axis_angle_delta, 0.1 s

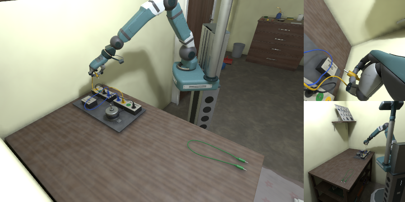R 644 175 192, 35 -21 -91, 75 65 13, 2, tips 18 33 107, 19 55 108, 6 45 62. Base. Camera 327 1087 667, -2 -80 -60, -100 3 -2

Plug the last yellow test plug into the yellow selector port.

position: 2.8 -3.7 -3.5; rotation: -0.66 -0.64 0.40 14.9; gripper: 0.0; thumb: 0.0 0.7 -0.4; index: 0.3 -1.2 -0.7; middle: 0.0 0.0 0.0
base: 0.0 0.0 0.0
